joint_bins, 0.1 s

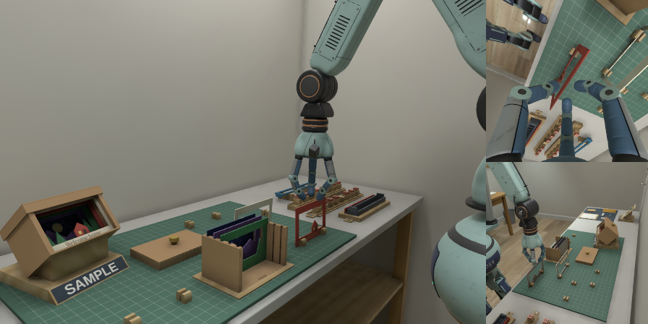R joints -1 18 129 -1 27 2, 358 8 123, 0 0 -100, 100 0 0, 28, tips 0 -22 146, 19 11 147, -19 11 146. Torso joints 286. Base. Camera -72 778 349, 63 -75 -17, -76 -65 2

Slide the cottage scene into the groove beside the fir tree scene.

129 131 127 130 127 125 34 128 128 128 128 128 128 128 128 128 128 128 128 128
